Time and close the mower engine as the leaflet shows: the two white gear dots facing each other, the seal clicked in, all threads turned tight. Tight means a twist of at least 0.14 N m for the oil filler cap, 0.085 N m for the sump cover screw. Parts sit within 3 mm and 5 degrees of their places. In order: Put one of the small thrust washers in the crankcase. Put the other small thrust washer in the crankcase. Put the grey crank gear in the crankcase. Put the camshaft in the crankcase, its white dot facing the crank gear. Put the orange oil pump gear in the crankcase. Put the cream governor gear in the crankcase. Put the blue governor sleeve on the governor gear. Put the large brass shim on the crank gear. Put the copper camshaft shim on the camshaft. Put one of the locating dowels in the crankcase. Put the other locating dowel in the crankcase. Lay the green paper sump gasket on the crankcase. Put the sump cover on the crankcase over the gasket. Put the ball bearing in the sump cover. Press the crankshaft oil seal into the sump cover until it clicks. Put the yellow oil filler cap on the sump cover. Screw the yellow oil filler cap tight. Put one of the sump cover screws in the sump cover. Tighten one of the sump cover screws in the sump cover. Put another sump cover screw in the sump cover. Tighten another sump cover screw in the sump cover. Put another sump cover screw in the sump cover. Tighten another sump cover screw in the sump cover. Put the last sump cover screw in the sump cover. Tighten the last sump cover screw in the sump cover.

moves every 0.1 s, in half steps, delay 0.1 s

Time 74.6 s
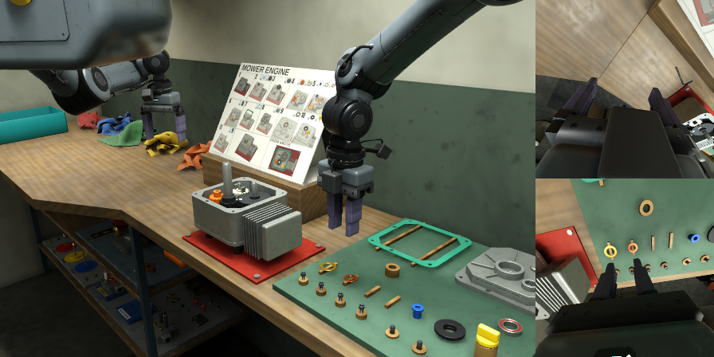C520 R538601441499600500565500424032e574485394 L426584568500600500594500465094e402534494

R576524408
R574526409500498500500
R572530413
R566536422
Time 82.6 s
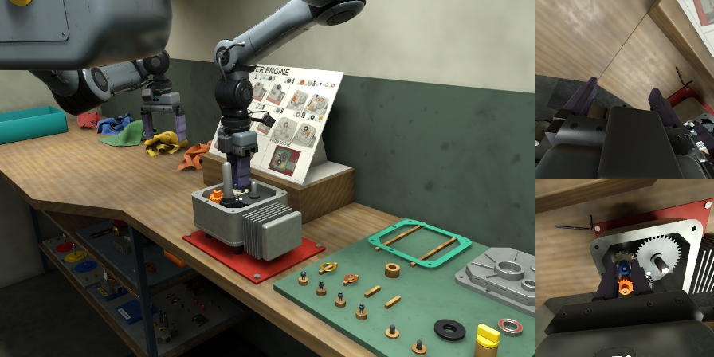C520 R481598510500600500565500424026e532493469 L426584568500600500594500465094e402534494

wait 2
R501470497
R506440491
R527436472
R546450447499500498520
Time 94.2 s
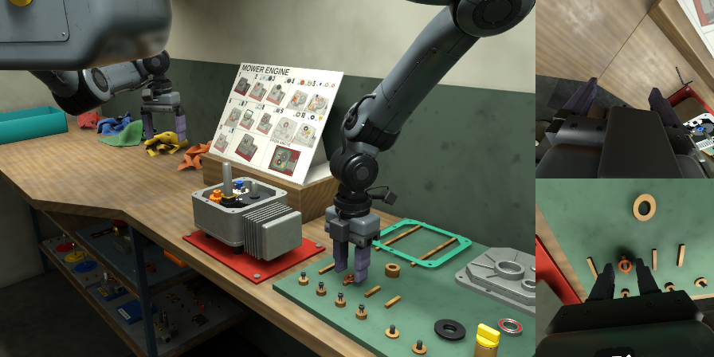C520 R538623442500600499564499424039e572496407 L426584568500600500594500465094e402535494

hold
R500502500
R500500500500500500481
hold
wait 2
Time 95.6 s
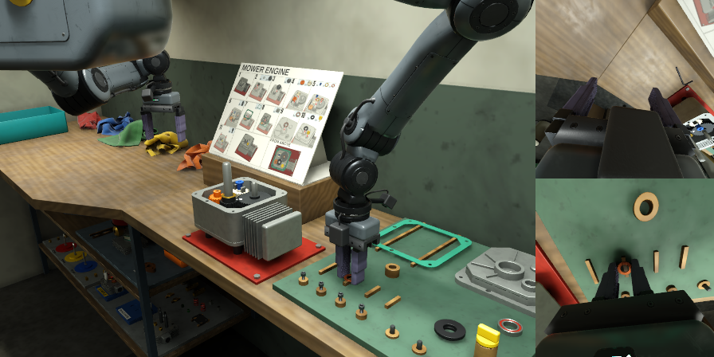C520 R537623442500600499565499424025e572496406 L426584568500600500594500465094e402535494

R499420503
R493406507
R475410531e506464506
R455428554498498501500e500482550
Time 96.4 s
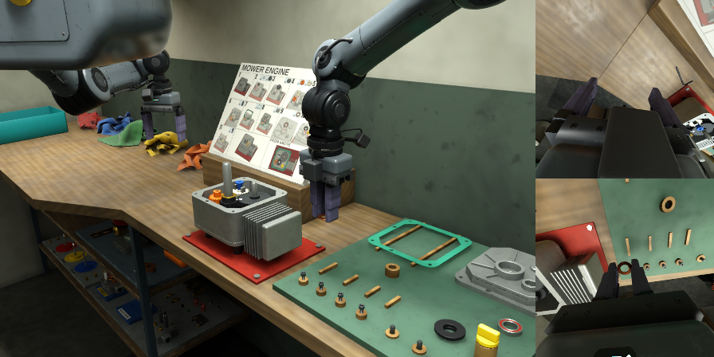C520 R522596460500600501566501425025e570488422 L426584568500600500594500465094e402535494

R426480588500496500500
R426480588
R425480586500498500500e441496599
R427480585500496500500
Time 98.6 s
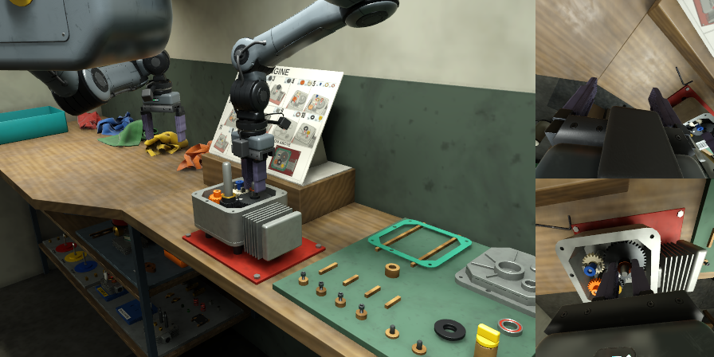C520 R491599498500600500570500428025e543496460 L426584568500600500594500465094e402535494

hold
R500502500
hold
hold
R500500500500500500510
R500500500500500500507
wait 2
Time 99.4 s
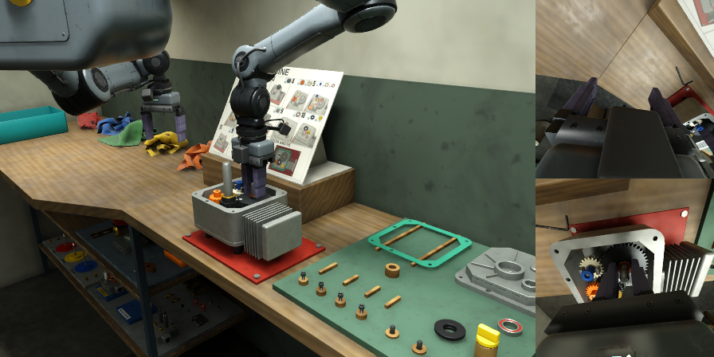C520 R491601498500600500570500428025e543496460 L426584568500600500594500465094e402535494

hold
hold
hold
hold
R500470500
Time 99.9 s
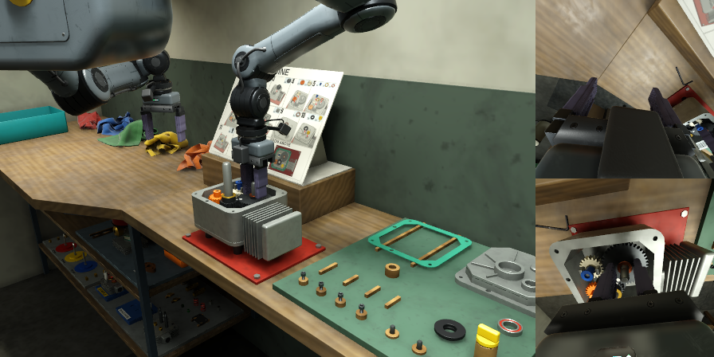C520 R491601498500600500570500428032e543496460 L426584568500600500594500465094e402535494

R502440496e513460501
R512428485
R522436464498502501488
R536470435498504501500
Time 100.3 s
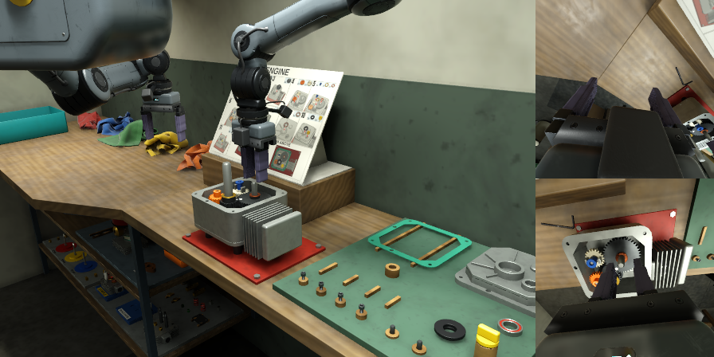C520 R493587494500600500569500428032e549488457 L426584568500600500594500465094e402535494

R549506414499506498500
R555528403499508498500
R557534402498508501500
R559536398498506501500
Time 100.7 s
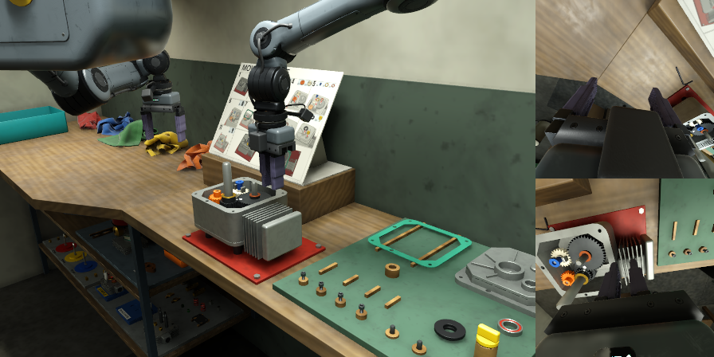C520 R505591474500600499565500424020e562490441 L426584568500600500594500465094e402535494

R557536399500506500500
R557538399500506500500e542502394
R557538399500508500500e534496393
R559536401500508500500
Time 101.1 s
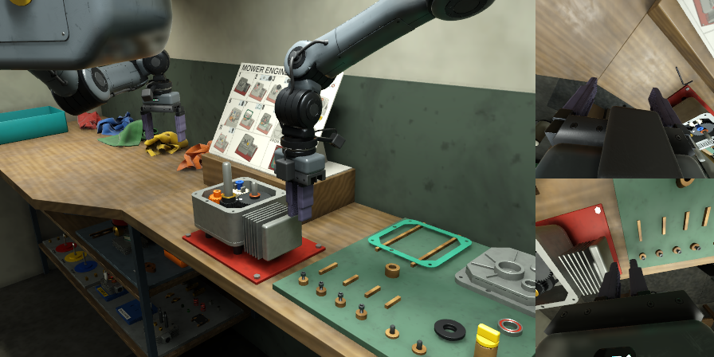C520 R517599452500600500561500421020e571491418 L426584568500600500594500465094e402534494

R557536399500506500500
R557536399500506500500
R557536399500506500500
R559536401500508500500
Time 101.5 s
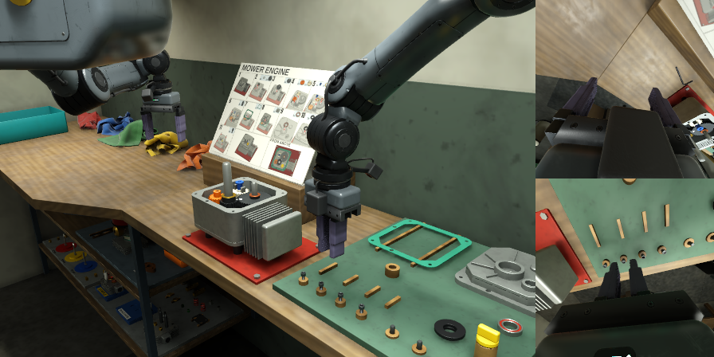C520 R530607429500600499557500418020e574488391 L426584568500600500594500465094e402534494

R559536401500508500500
R556534404500506500500
R551532411500506500500
R541524432502504499500
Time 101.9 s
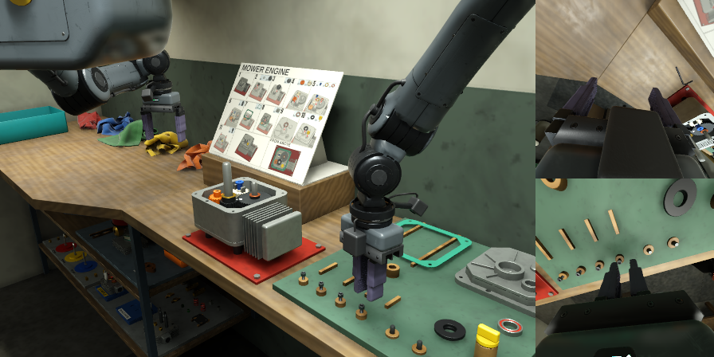C520 R542615408499600499553499415020e571483374 L426584568500600500594500465094e402534494

R530518451502502499500
R515510476
hold
hold
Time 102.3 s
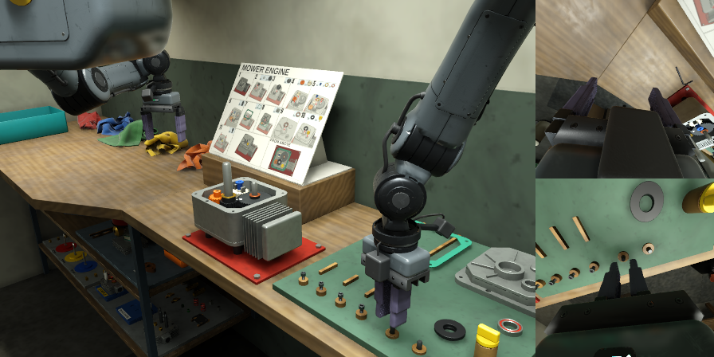C520 R546617401500600500552500415020e570482370 L426584568500600500594500465094e402534494

hold
hold
hold
R498500501
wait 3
R498518501500502500500
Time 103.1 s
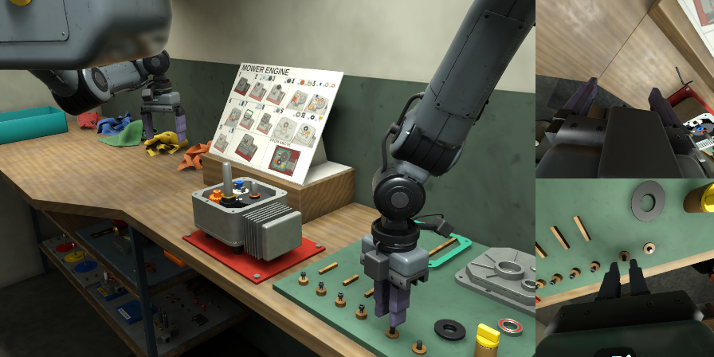C520 R546617402500600500552500415020e570482370 L426584568500600500594500465094e402535494

R498534501
R498532501
R499518498e498516508
R501508497
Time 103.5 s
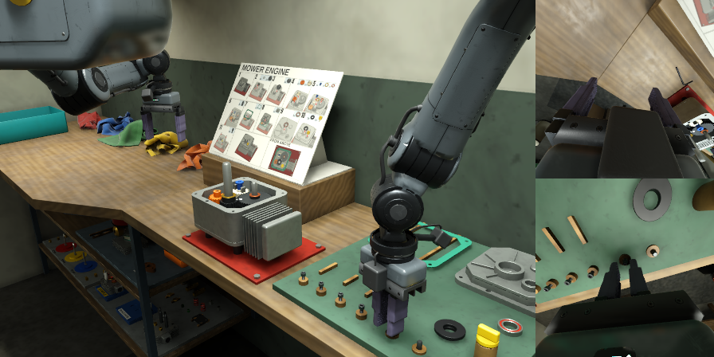C520 R546623402500600500551500414020e571486375 L426584568500600500594500465094e402535494

hold
hold
R501500502500500500480
hold
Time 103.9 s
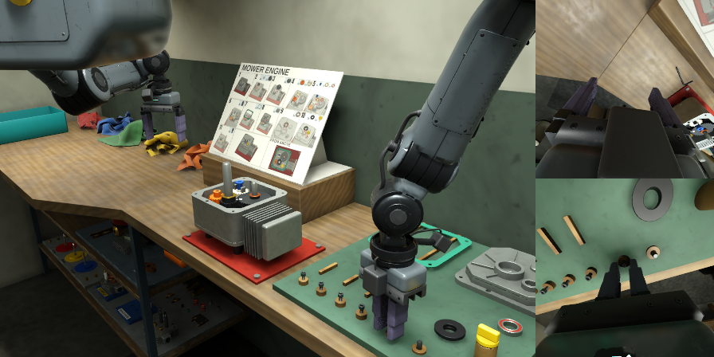C520 R546623402500600500551500414020e571486375 L426584568500600500594500465094e402535494

hold
hold
hold
hold
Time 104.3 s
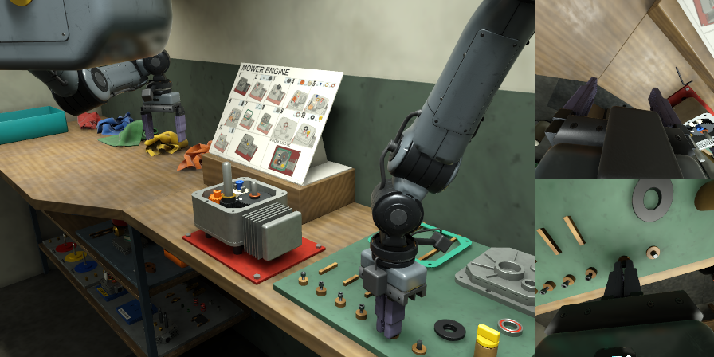C520 R546623402500600500551500414007e571486375 L426584568500600500594500465094e402535494

hold
hold
R500476500
R497450502
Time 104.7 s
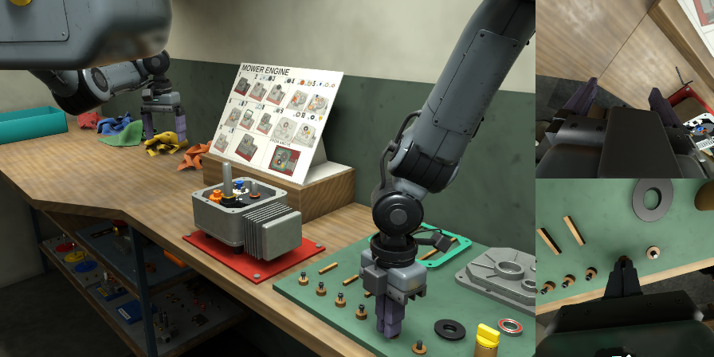C520 R546621402500600500551500414007e571485374 L426584568500600500594500465094e402535494

R489438512
R473438528
R449448553
R428462572
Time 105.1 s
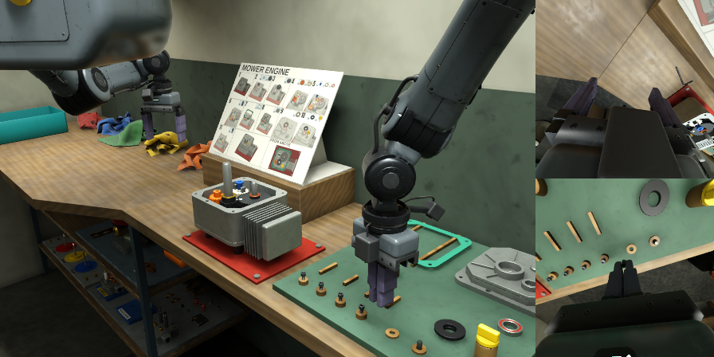C520 R540608408500600500551500414007e570480369 L426584568500600500594500465094e402535494

R417470585
R415474586
R418474586
R418474586e504552628
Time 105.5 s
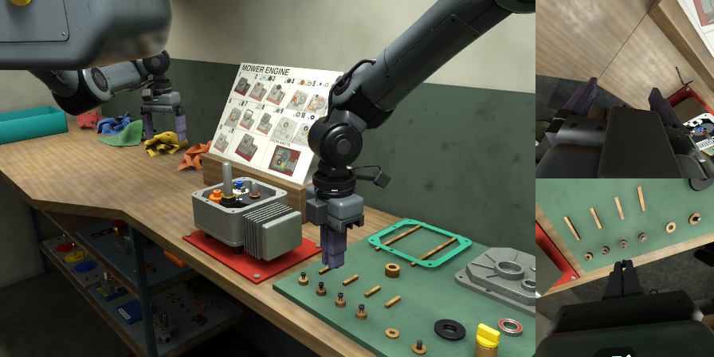C520 R522602426500600500551500414007e573491388 L426584568500600500594500465094e402535494

R417474585e489548645
R417474585500500500500
R417474585
R417474585e449516650
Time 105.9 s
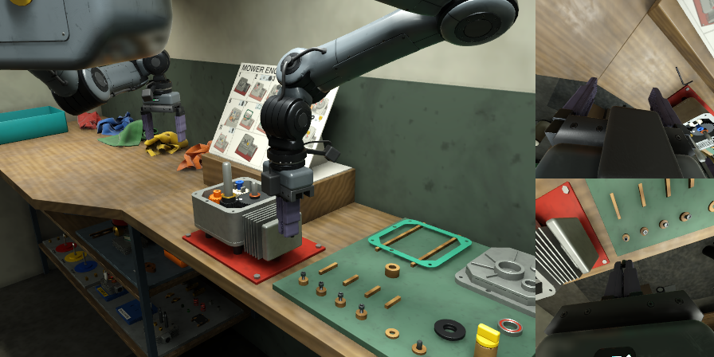C520 R503596445500600500552500414007e568501420 L426584568500600500594500465094e402534494

R415474586e437482660
R417474585e424456657
R417474585e419452634
R416474583e413456611
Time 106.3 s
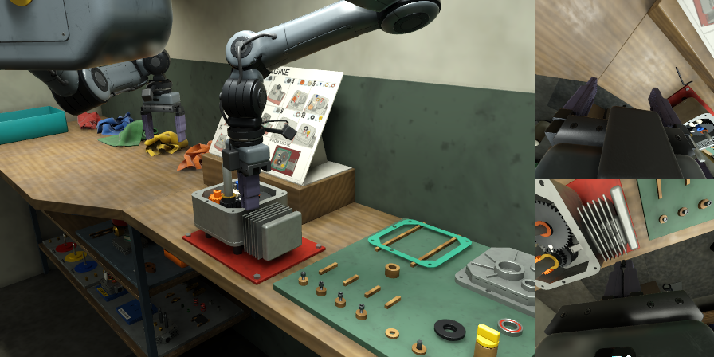C520 R485590464500600500551500414007e552494453 L426584568500600500594500465094e402534494

R416474583e416464590
R419476583e413460578
R426494573e416476561
R440516562e433500540
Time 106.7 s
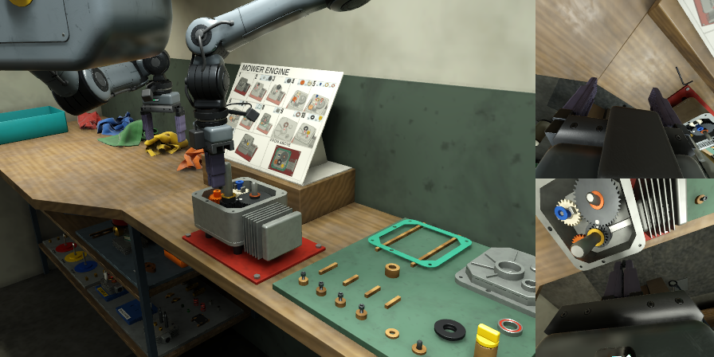C520 R468586482500600500551500414007e533486470 L426584568500600500594500465094e402534494

R462538537
R484546516
R495532503
R500512500
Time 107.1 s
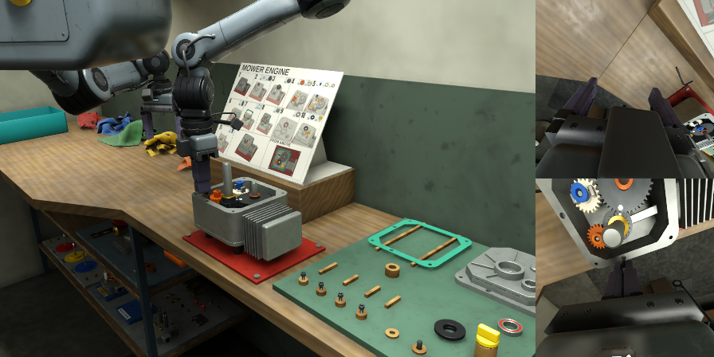C520 R462594487500600500551500414007e526491473 L426584568500600500594500465094e402534494

hold
hold
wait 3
R501506502
R501512502
